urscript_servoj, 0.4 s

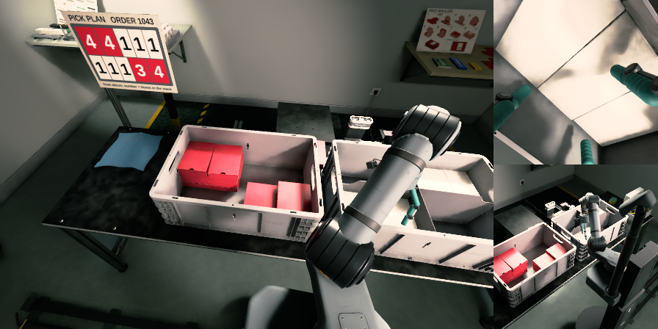R joints -11 45 49 83 -33 76 42, 481 -214 169, -33 -1 -95, 95 0 -33, 120. Torso joints 739. Base. Head 10 49. Camera 17 182 871, 65 12 -75, 17 -98 0
servoj([-0.1917, 0.7804, 0.8553, 1.4513, -0.5783, 1.3209, 0.7258])
rq_move(16)
set_torso([0.739])
set_base([0.000, 0.000, 0.0000])
set_head([0.1753, 0.8483])

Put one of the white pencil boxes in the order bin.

servoj([-0.1324, 0.6649, 0.9388, 1.3013, -0.5899, 1.4117, 0.7180])
